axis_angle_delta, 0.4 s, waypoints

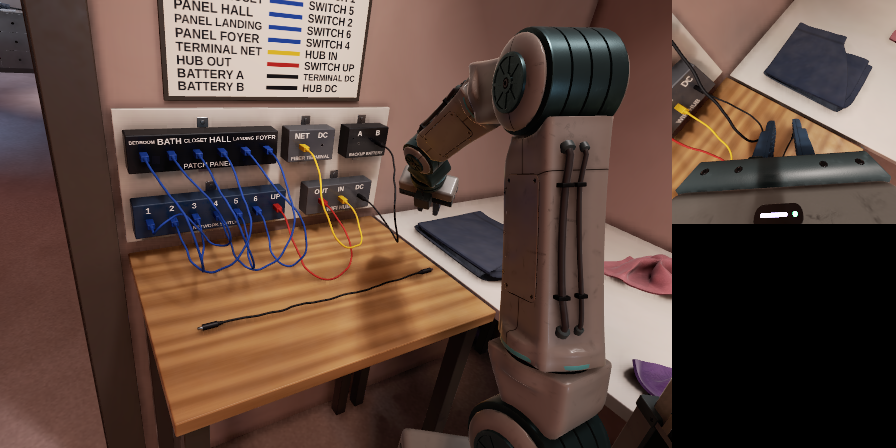R 118 -557 181, -23 -61 -75, -93 36 -1, 24. Base. Camera 303 333 555, 2 -89 -45, -99 -8 11

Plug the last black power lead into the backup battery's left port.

position: -2.0 3.0 -9.2; rotation: -0.09 0.07 -0.99 16.3
base: 0.0 0.0 0.0
